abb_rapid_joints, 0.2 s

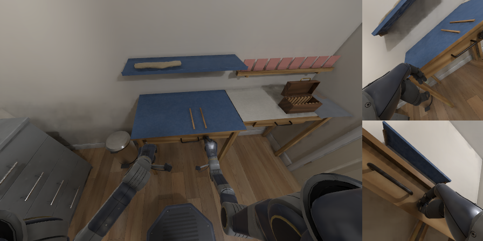R joints -6 9 20 32 -15 65 7, 550 -221 717, 93 0 -38, 38 0 93, 0, tips 15 45 124, 23 50 125, 7 52 124, -10 43 56, -22 42 51. L joints -74 -20 36 120 -21 -65 44, 404 107 840, 23 0 -97, -97 3 -23, 27, tips 15 -26 124, 24 -68 126, 7 -67 126, -10 -41 66, -21 -39 60. Torso joints 584. Base. Head -6 49. Camera 109 -8 1442, 66 -7 -75, -10 -100 0
T_ROB_R: MoveAbsJ [-6.5,9.0,19.7,32.2,-14.9,64.6,6.6], vmax, fine, tool0;
T_ROB_R: g_MoveTo 0.0;
T_ROB_R: Set_thumb [14.6,44.7,123.8];
T_ROB_R: Set_index [23.4,49.6,125.3];
T_ROB_R: Set_middle [6.9,51.6,124.2];
T_ROB_R: Set_ring [-9.9,42.6,55.9];
T_ROB_R: Set_little [-21.9,41.7,50.8];
T_ROB_L: MoveAbsJ [-73.6,-20.3,36.4,120.3,-20.9,-65.2,43.8], vmax, fine, tool0;
T_ROB_L: g_MoveTo 26.7;
T_ROB_L: Set_thumb [15.0,-25.8,124.5];
T_ROB_L: Set_index [23.8,-67.6,125.5];
T_ROB_L: Set_middle [6.7,-67.5,125.5];
T_ROB_L: Set_ring [-9.5,-40.5,65.6];
T_ROB_L: Set_little [-20.9,-38.7,59.8];
Set_torso [583.8];
Set_base [0.0,0.0,0.0];
Set_head [-5.7,48.7];

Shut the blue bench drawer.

T_ROB_R: MoveAbsJ [-5.9,10.0,19.7,31.1,-15.5,64.7,6.7], vmax, fine, tool0;
T_ROB_R: g_MoveTo 0.5;
T_ROB_R: Set_thumb [16.8,59.0,118.0];
T_ROB_R: Set_index [21.4,43.0,121.6];
T_ROB_R: Set_middle [6.1,45.7,121.3];
T_ROB_R: Set_ring [-10.0,42.8,55.7];
T_ROB_R: Set_little [-21.5,41.6,50.8];
T_ROB_L: g_MoveTo 27.1;
T_ROB_L: Set_thumb [15.1,-25.0,124.2];
T_ROB_L: Set_index [23.9,-68.5,125.2];
T_ROB_L: Set_ring [-9.5,-40.4,65.0];
T_ROB_L: Set_little [-20.7,-38.7,59.6];
Set_base [0.2,0.1,0.0];
Set_head [-5.8,48.7];
